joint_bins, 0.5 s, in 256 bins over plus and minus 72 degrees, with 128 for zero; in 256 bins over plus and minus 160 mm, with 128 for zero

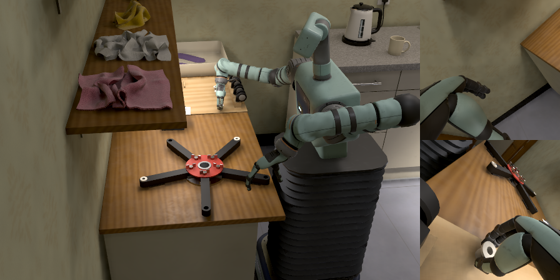R joints 5 58 22 75 132 -118 -50, 360 -540 27, 1 -1 -100, 34 94 -1, 17, tips 13 24 105, 20 54 105, 6 53 105. L joints 63 142 -57 125 -82 51 -172, 360 468 312, 0 0 -100, -98 -18 0, 81, tips 13 10 103, 18 -89 104, 3 -90 105. Torso joints 213. Base. Camera 626 1495 1123, -9 -84 -54, -99 10 0

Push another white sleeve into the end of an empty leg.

128 128 128 128 128 128 128 0 129 134 126 128 125 127 127 125 127 128 128 128 128 128 128 128 255 128 128 128 128 128 128 128 128 128 128 128 128 128
